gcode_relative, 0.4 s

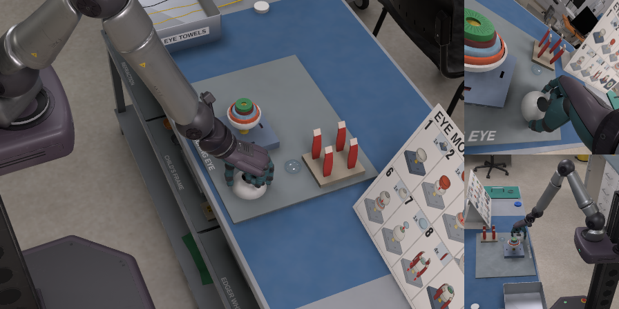R 473 -244 28, -1 0 -100, 94 -35 -1, 45, tips 15 5 125, 15 86 126, 6 43 71, -10 40 63, -21 39 57. Base. Camera 33 -1201 1295, 26 61 -75, 92 -39 -1

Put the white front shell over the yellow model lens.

G91 G1 X2.7 Y6.5 Z42.6 A0.0 B0.0 C0.0 S29.4
M100 (thumb) -0.7 2.6 -0.1
M100 (index) 0.1 -1.0 -0.5
M100 (middle) 0.0 0.1 -4.3
M100 (ring) 0.1 0.0 -3.2
M100 (little) -0.3 0.4 -2.4
